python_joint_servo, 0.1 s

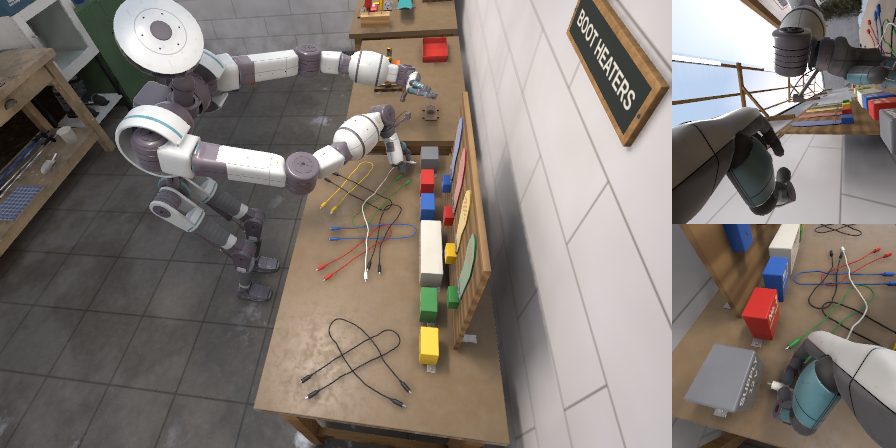R joints 98 -1 -82 60 45 -92 168, 889 161 25, 47 34 -82, -8 -90 -42, 0, tips 26 43 134, 28 69 136, 8 56 78. L joints 99 43 -82 46 16 70 11, 980 306 253, 81 -59 -7, 45 69 -57, 10, tips 24 -36 133, 26 -80 135, 8 -54 93. Torso joints 443. Base. Camera 864 -1039 1127, -17 60 -78, 98 13 -11
right.servo_j([1.711, -0.016, -1.426, 1.045, 0.782, -1.606, 2.937])
right.gripper.move(0.000)
right.move_thumb(0.026, 0.043, 0.134)
right.move_index(0.028, 0.069, 0.136)
right.move_middle(0.008, 0.056, 0.078)
left.servo_j([1.731, 0.750, -1.432, 0.806, 0.287, 1.213, 0.200])
left.gripper.move(0.010)
left.move_thumb(0.024, -0.036, 0.133)
left.move_index(0.026, -0.080, 0.135)
left.move_middle(0.008, -0.054, 0.093)
torso.move(0.443)
base.move(0.000, 0.000, 0.000)

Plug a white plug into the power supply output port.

right.servo_j([1.721, -0.030, -1.410, 0.993, 0.815, -1.592, 2.853])
right.move_thumb(0.027, 0.049, 0.131)
right.move_index(0.029, 0.064, 0.132)
right.move_middle(0.008, 0.055, 0.079)
